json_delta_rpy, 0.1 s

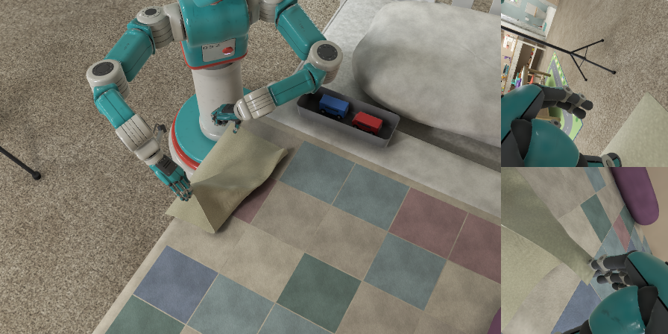R 523 -191 128, 6 -6 -100, 71 71 0, 63, tips 10 -8 81, 14 70 82, 2 70 83, -8 70 80, -19 69 68. L 337 -38 44, 5 -20 -98, 70 70 -10, 40, tips 10 -6 82, 16 -56 83, 4 -56 83, -7 -26 43, -14 -26 39. Camera 1257 -161 1308, -52 10 -85, 26 97 -5

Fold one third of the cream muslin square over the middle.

{"left": {"position": {"x": 15.7, "y": -0.1, "z": 3.0}}}
